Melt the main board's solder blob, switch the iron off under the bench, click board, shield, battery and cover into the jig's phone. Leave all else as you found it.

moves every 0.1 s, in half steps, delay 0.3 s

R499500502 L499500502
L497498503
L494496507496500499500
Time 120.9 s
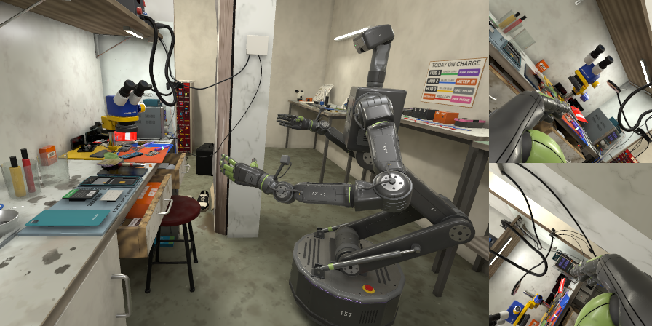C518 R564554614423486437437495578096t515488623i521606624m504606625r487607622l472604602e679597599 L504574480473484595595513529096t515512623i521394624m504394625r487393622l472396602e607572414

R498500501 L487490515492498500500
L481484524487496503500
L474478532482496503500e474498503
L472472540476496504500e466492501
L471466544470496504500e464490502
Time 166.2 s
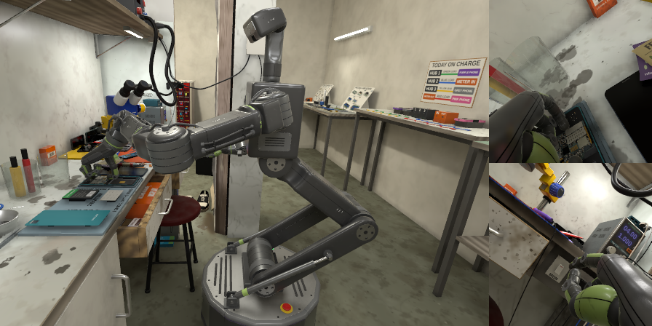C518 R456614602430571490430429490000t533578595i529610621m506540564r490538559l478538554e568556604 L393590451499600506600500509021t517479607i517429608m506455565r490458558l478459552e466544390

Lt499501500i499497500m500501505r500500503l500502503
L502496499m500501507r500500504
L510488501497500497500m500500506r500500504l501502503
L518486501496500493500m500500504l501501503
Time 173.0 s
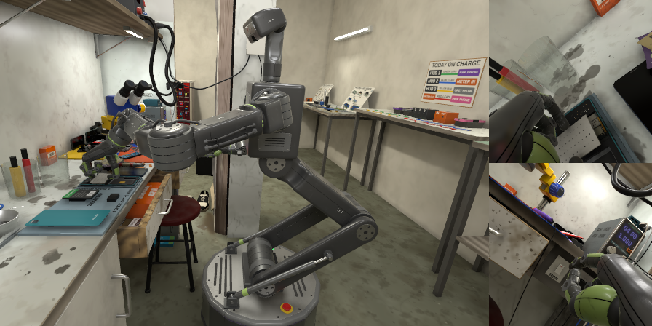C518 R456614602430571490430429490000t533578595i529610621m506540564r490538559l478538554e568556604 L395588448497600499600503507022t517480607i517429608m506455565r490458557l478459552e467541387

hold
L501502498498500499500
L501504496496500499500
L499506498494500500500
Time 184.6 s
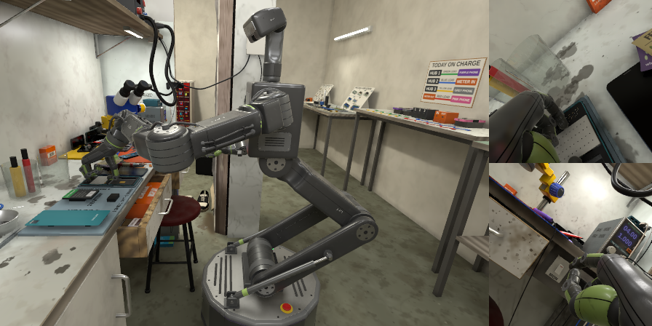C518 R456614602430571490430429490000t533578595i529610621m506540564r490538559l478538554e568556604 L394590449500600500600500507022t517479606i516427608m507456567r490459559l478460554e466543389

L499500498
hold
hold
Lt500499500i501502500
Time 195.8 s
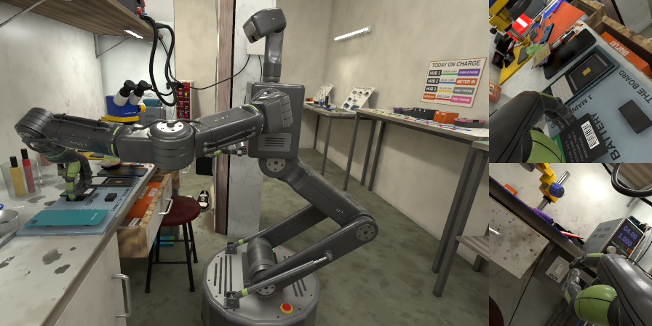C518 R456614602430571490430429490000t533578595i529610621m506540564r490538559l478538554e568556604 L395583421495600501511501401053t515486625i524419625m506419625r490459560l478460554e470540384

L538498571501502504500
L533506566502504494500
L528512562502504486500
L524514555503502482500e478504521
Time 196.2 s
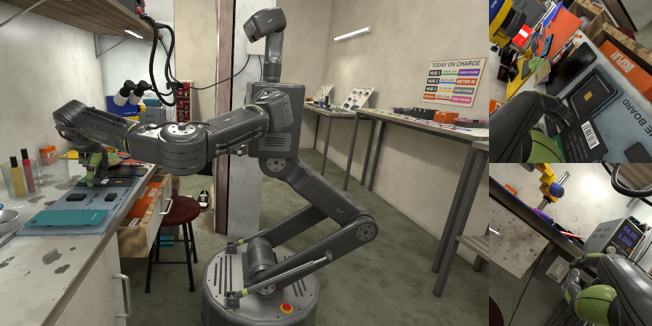C518 R456613602430570490430429490000t533578595i529610621m506540564r490538559l478538554e568556604 L401580433484599499511501401053t515486625i524419625m506419625r490459560l478460554e476541379

L517512542502502484500e481500517
L513508529501502488500
L506504514
L501500504501500498500
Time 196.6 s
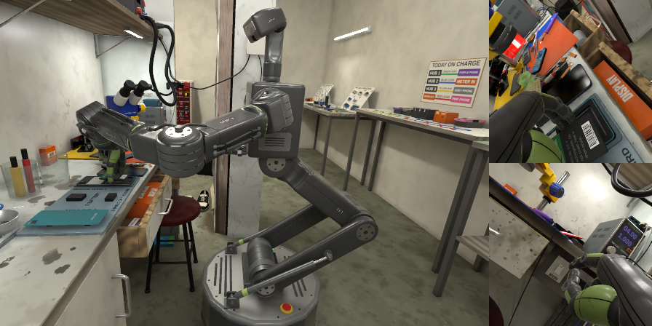C518 R456614602430571490430429490000t533578595i529610621m506540564r490538559l478538554e568556604 L409582447492600501509501400053t515486625i524419625m506419625r490459560l478460554e473542382

hold
hold
L487500501500496500500
L477500502500492500500
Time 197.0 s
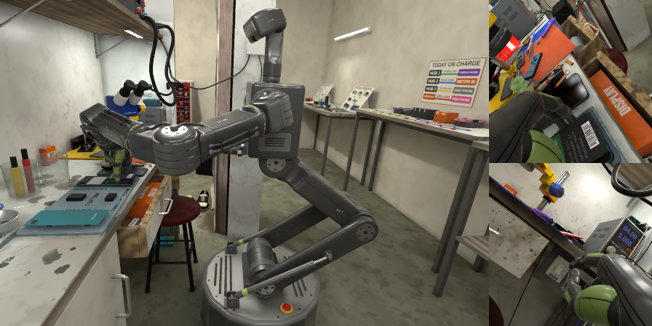C518 R456613602430571490430429490000t533578595i529610621m506540564r490538559l478538554e568556604 L411584451497600501508501400053t515486625i524419625m506419625r490459560l478460554e471542384

L483500501
hold
hold
L499502498
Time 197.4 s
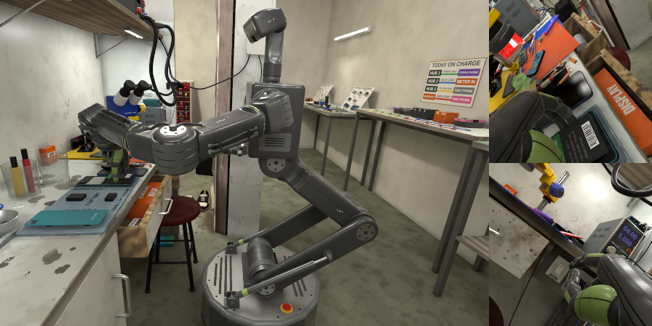C518 R456614602430571490430429490000t533578595i529610621m506540564r490538559l478538554e568556604 L408584451497600501511501401053t515486625i524419625m506419625r490459560l478460554e470542385

L497506497
L498504499
Lt501494500r500499499l500500499
hold
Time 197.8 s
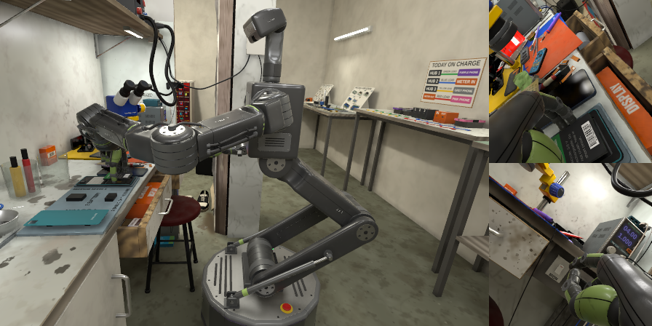C518 R456614602430571490430429490000t533578595i529610621m506540564r490538559l478538554e568556604 L407584451497600501512501401053t515486625i524419625m506419625r490459560l478460554e470542385

hold
Lt500497500i500502500m500502500
Lt499500500i500501500m500500501r500501501l500500501
Lt500502500i500498500m500498500
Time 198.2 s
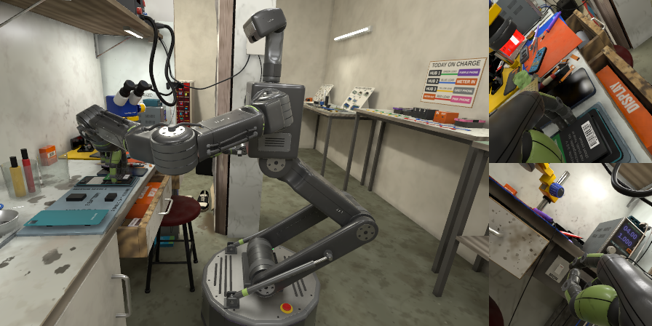C518 R456614602430571490430429490000t533578595i529610621m506540564r490538559l478538554e568556604 L407585451497600501512501401052t516486625i524419625m506419625r490459559l478460554e470543385

Lt500503500i500496500m500497500
Li500497500
Lt500502500i500499500r500500502l500500501
L501496490498500499500l500500502
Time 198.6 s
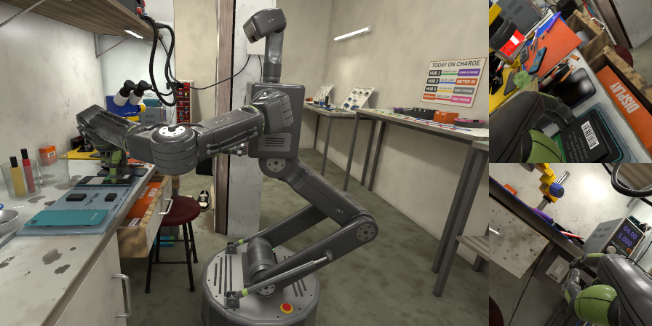C518 R456614602430571490430429490000t533578595i529610621m506540564r490538559l478538554e568556604 L407585451497600501512501401055t515488625i524418626m506417626r490459560l478460554e470543385

L503492474496500499500r500500502
L505492460494500500500r500500502l500500502
L506498456492500500500r500500502
L504508464492500498500r500500502l501500502
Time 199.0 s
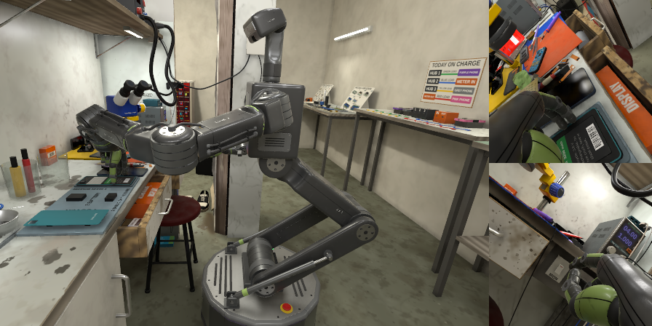C518 R456614602430571490430429490000t533578595i529610621m506540564r490538559l478538554e568556604 L407584451497600500512501401059t515490625i524415626m506416626r490459561l478460555e470542385

L501516482r500500503l501501503
L499516496l501501502
hold
L501510498
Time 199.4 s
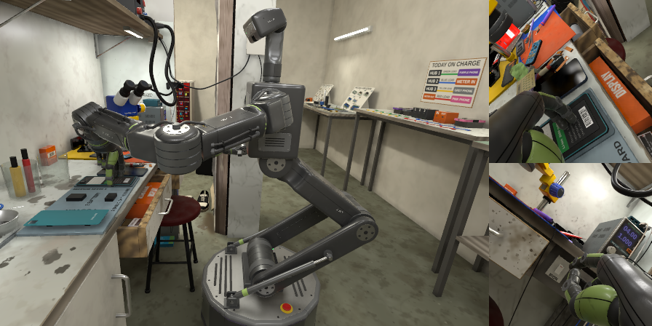C518 R456613602430570490430429490000t533578595i529610621m506540564r490538559l478538554e568556604 L409584442498600495512495401060t515490625i524416626m506416626r490459564l478460558e472541382

Lm500499500
hold
L499498498t500511500i500488500m501488500
L499476496i500486499m501486499
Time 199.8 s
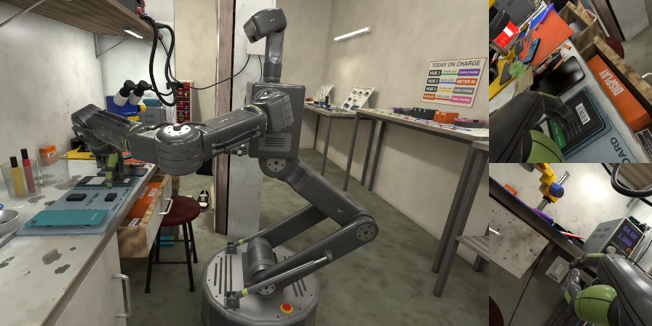C518 R456613602430570490430429490000t533578595i529610621m506540564r490538559l478538554e568556604 L409585442498600496512496401059t515490625i524416625m506416626r490459566l479461560e473542382

L498464477500502506500t500508499m500490499
L498468441501502517500i500498500m500499500e535482466
L499480415502502521500i500502501e550484456
L499488402504502522500
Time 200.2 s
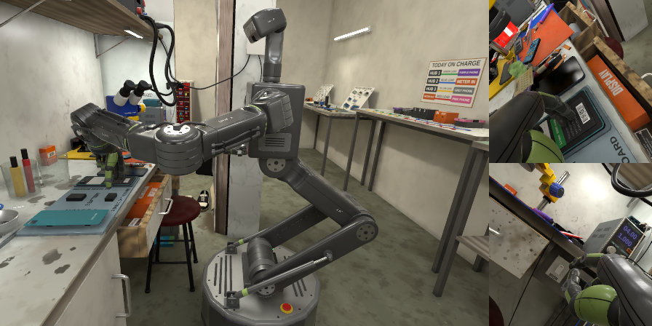C518 R456614602430571490430429490000t533578595i529610621m506540564r490538559l478538554e568556604 L409583441498600495511495401077t515498625i524406625m507406625r490459566l479461560e472541382

L497496399504502516500i500502500m500501500
L495500401502500507500
L493504407502500499500
L492506410503500490500
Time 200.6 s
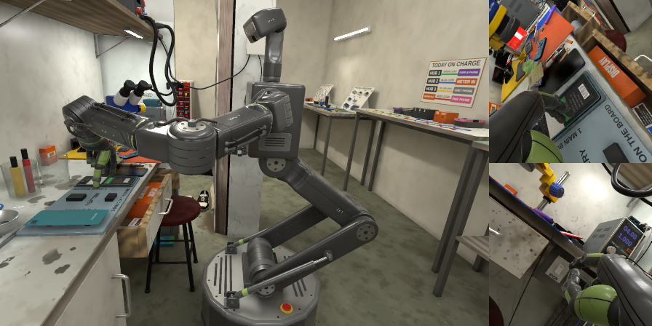C518 R456613602430570490430429490000t533578595i529610621m506540564r490538559l478538554e568556604 L408578425484599497510499401081t515501624i524405626m507405625r490459566l479461560e482538374

L493510415502500484500
L492510419501500482500
L492510431501500482500
L495506451500500485500
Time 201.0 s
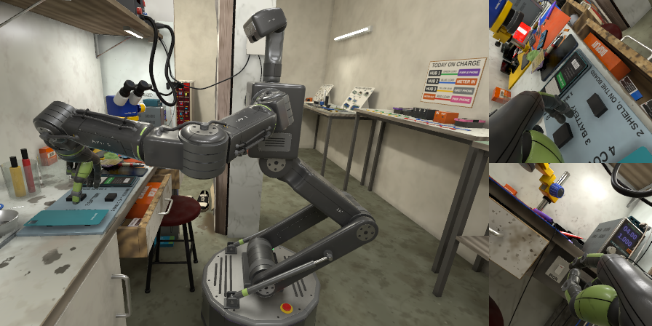C518 R456613602430570490430429490000t533578595i529610621m506540564r490538559l478538554e568556604 L406579405484599500510501401080t515501624i524406625m507405625r490459566l479461560e486538371

L496504472498500491500
L497500489
hold
L500500500
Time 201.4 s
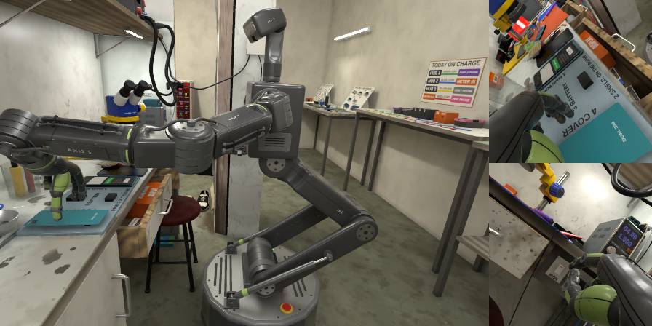C518 R456613602430571490430429490000t533578595i529610621m506540564r490538559l478538554e568556604 L406581390496600502510502401080t515501624i524406625m507405625r490459566l479461560e479538376

hold
L500506500
L503516503
L503522503500498500500
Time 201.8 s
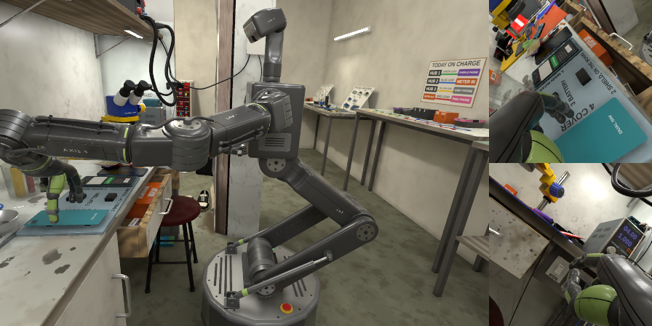C518 R456613602430571490430429490000t533578595i529610621m506540564r490538559l478538554e568556604 L405581388497600501510501401080t515501624i524406625m507405625r490459566l479461560e477537377

L501522502e503506497
L499516502
L500508500
L500502500
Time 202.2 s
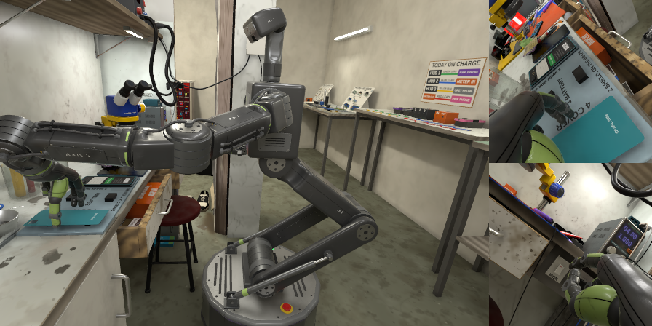C518 R456613602430571490430429490000t533578595i529610621m506540564r490538559l478538554e568556604 L406585389497600501511501401080t515501624i524406625m507405625r490459566l479461560e478539376

hold
hold
hold
Lt500494500i500505500m500505500
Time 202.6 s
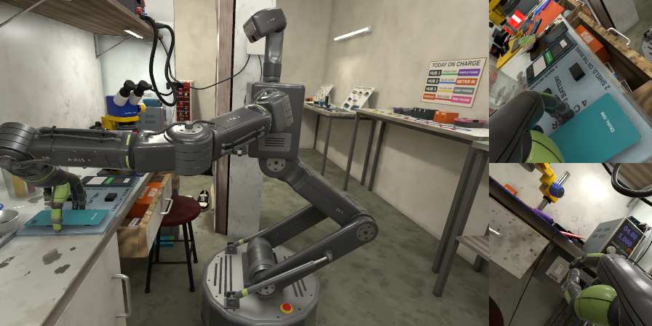C518 R456613602430571490430429490000t533578595i529610621m506540564r490538559l478538554e568556604 L406586389497600501511501401080t515501624i524406625m507405625r490459566l479461560e479539376

hold
Lt500494500i500505500m500505500
Lt500498500i500501500m500501500
Lt500495500i500503500m500502500r500500498l500500499
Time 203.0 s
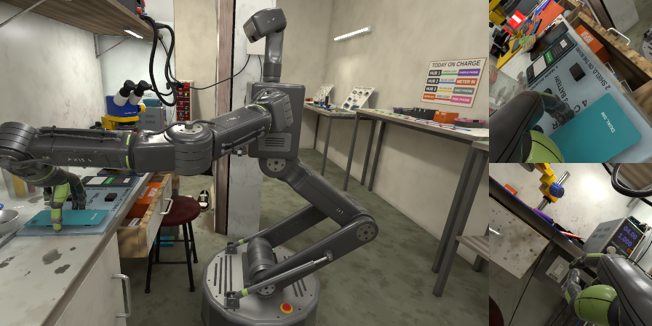C518 R456613602430571490430429490000t533578595i529610621m506540564r490538559l478538554e568556604 L406586389497600501511501401074t515498624i524409625m507408625r490459566l479461560e479539376

Lr500500497l500500497
Lt500495500i500503500m500503500
Lr500500497l500500497
Ll500499498
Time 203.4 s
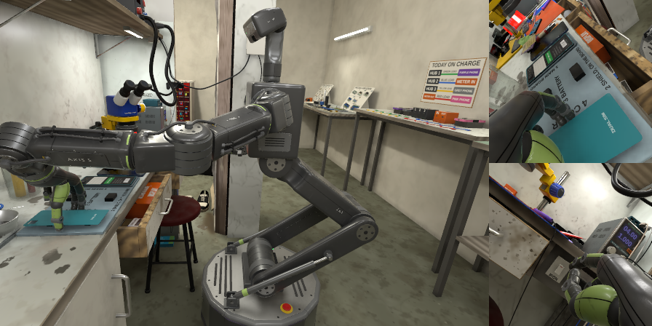C518 R456613602430571490430429490000t533578595i529610621m506540564r490538559l478538554e568556604 L406586389497600501511501401069t515495624i524411625m507410625r490459566l479461559e478539376

Lr499499498
hold
L500498500
L498486506
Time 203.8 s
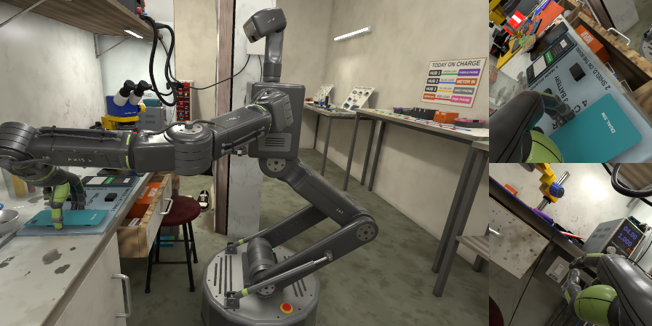C518 R456613602430571490430429490000t533578595i529610621m506540564r490538559l478538554e568556604 L406586389497600501511501401068t515494624i524411625m507411625r490459561l478460555e478539376

L498474516501500502500
L495476546499500510500
L493484577498500516500
L490486595499500518500e518500486
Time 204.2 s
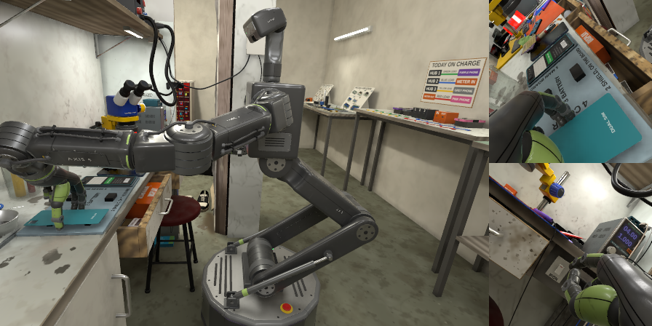C518 R456613602430571490430429490000t533578595i529610621m506540564r490538559l478538554e568556604 L406584390497600501511501401068t515494624i524411625m507411625r490459561l478460555e479538376

L488486602501500519500
L488490601500500515500
L489496597
L488500588502500499500
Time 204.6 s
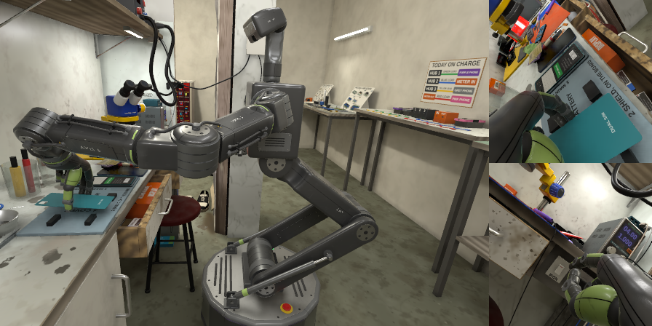C518 R456613602430571490430429490000t533578595i529610621m506540564r490538559l478538554e568556604 L404581404487599500511501401068t515494624i524411625m507411625r490459561l478460555e483539374

L487504582502500494500
L487508575501498490500
L488510571502498486500e459500536
L489510570502500486500e458498540
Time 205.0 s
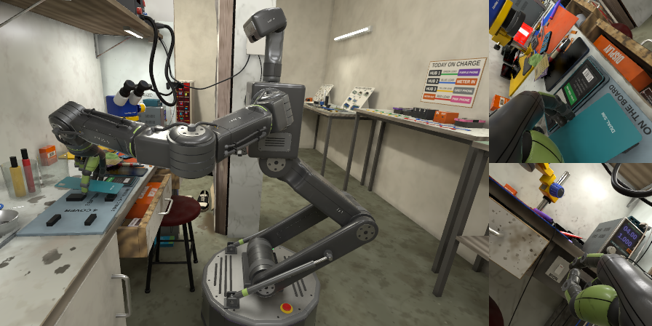C518 R456613602430571490430429490000t533578595i529610621m506540564r490538559l478538554e568556604 L402580427482598500511502401068t515494624i524411625m507411625r490459561l478460555e477541378

L489508568502500486500e459500542
L492508558501500488500
L492508541502500492500
L496504522
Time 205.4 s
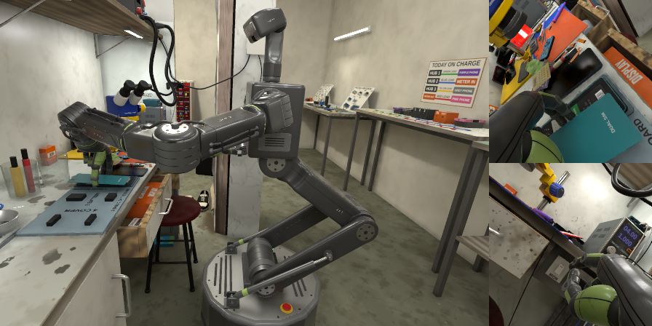C518 R456613602430571490430429490000t533578595i529610621m506540564r490538559l478538554e568556604 L400582441491600500512501401068t515494624i524411625m507411625r490459561l478460555e470541384

hold
L501498498
hold
hold
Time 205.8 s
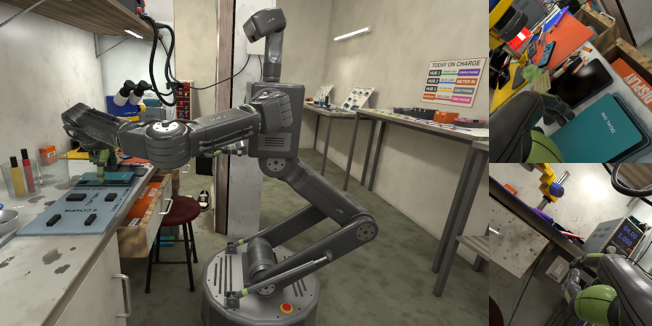C518 R456614602430571490430429490000t533578595i529610621m506540564r490538559l478538554e568556604 L399584451497600501512502401068t515494624i524411625m507411625r490459561l478460555e465542391

hold
L501506498
L502512499
L502510499
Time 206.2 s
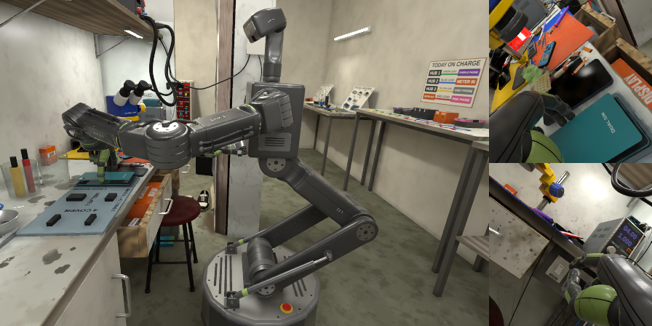C518 R456614602430571490430429490000t533578595i529610621m506540564r490538559l478538554e568556604 L399584451497600501512502401068t515494624i524411625m507411625r490459561l478460555e465542390

hold
hold
hold
Lt500497500i500502500m500501500
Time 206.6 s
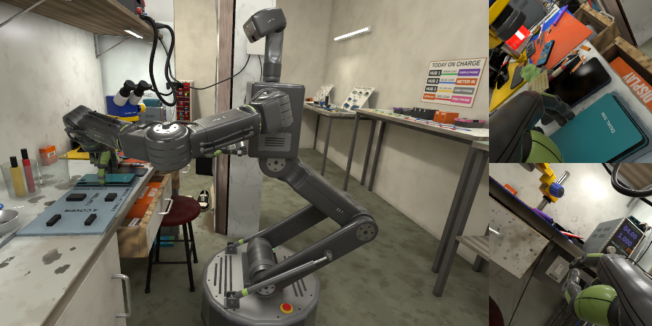C518 R456614602430571490430429490000t533578595i529610621m506540564r490538559l478538554e568556604 L399585451497600502512502401068t515494624i524411625m507411625r490459561l478460555e465542390

Lt501500500i500501500m500501500
Lt500502500i500498500m500498500
Lt500504500i500496500m500496500
hold
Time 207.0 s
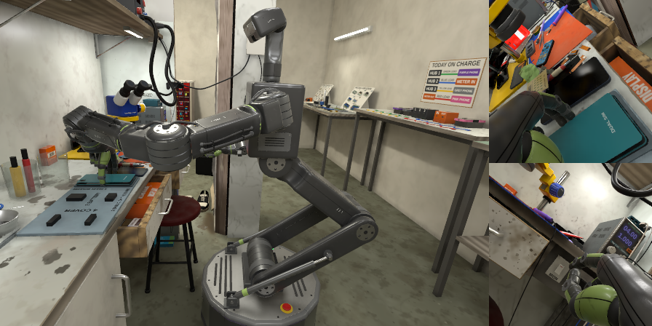C518 R456614602430571490430429490000t533578595i529610621m506540564r490538559l478538554e568556604 L399585451497600501512502401069t515495624i524411625m507411625r490459561l478460555e465543390

Lm500499500r500500502l500500501
Lr500501503l500500502
Li500501500
L499494498r500500502l500500502
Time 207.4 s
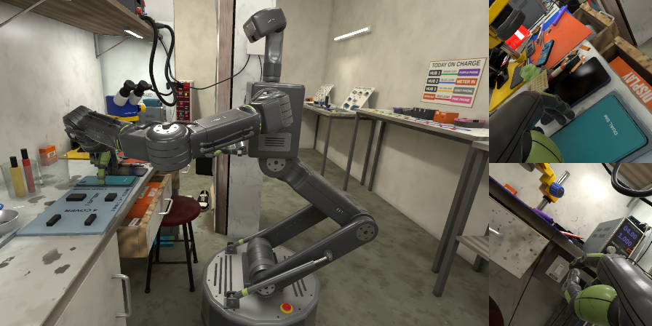C518 R456614602430571490430429490000t533578595i529610621m506540564r490538559l478538554e568556604 L399585451497600502512502401076t515498624i524408625m507407625r490459561l478460555e465543390

L499484498t500499500r500500502
L500482500r500500502
hold
Ll501501501
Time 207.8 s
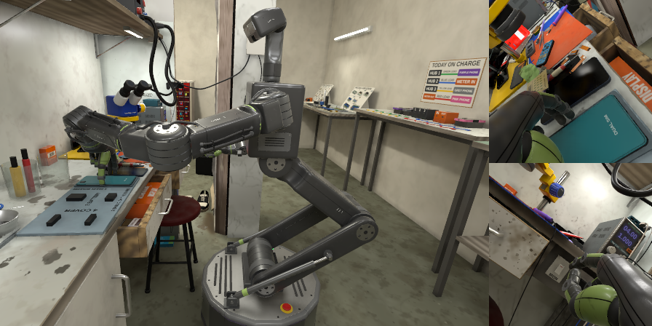C518 R456614602430571490430429490000t533578595i529610621m506540564r490538559l478538554e568556604 L399585450497600501512502401076t515499624i524408625m507408625r490460564l478460557e465542390

hold
hold
Lt500486500i500513500m500512500
hold
